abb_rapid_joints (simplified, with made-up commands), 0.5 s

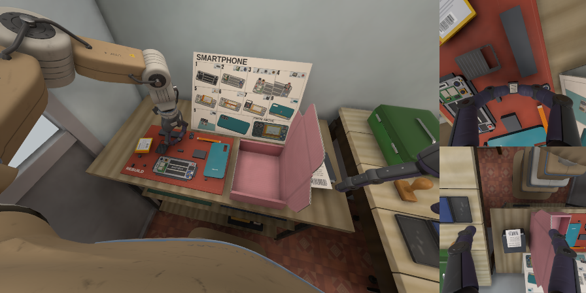R joints 148 39 -107 137 -70 44 100, 254 -239 276, 0 0 -100, 0 100 0, 126, tips 0 -74 146, 0 74 147. L joints 101 27 -125 82 -60 12 -51, 451 286 28, 1 0 -100, 96 -28 1, 12, tips 0 16 130, 0 -13 131. Torso joints 482. Base. Camera 94 18 542, 57 15 -80, 25 -97 0
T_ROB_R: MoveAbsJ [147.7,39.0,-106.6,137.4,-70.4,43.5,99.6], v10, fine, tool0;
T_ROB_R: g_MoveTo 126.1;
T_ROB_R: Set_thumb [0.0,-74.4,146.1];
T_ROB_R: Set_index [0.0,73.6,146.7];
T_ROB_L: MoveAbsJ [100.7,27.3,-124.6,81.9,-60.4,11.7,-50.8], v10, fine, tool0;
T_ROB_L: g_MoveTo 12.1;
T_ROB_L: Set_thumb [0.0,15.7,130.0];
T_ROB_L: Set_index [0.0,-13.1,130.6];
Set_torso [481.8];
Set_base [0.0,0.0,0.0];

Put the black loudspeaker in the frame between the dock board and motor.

T_ROB_L: MoveAbsJ [100.0,27.8,-117.8,100.2,-65.1,2.8,-24.6], v200, fine, tool0;
T_ROB_L: g_MoveTo 0.0;
T_ROB_L: Set_thumb [0.0,9.8,126.8];
T_ROB_L: Set_index [0.0,-5.9,127.2];
Set_base [0.1,-0.1,0.0];
